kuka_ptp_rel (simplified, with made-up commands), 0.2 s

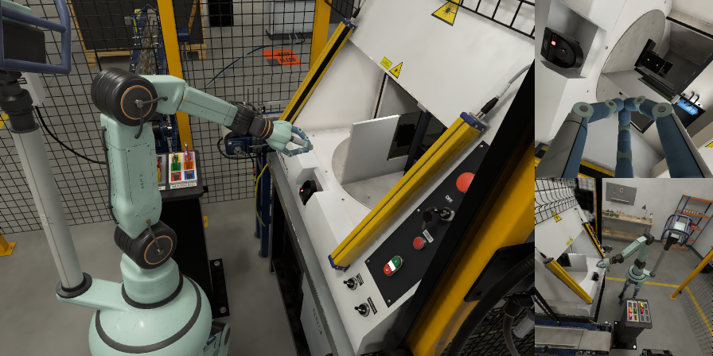R joints 31 -5 123 -86 27 110, 370 -366 284, 35 -79 -51, 20 -47 86, 1, tips 0 -9 144, 8 4 144, -7 5 144. Torso joints 235. Base. Camera -564 -414 929, 75 14 -64, 20 -98 2

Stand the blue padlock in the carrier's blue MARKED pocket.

GRIP(0.0)
SET_thumb({thumb_x 0.0, thumb_y 3.0, thumb_z -1.2})
SET_index({index_x -3.6, index_y -2.0, index_z -2.8})
SET_middle({middle_x 3.4, middle_y -1.9, middle_z -2.8})
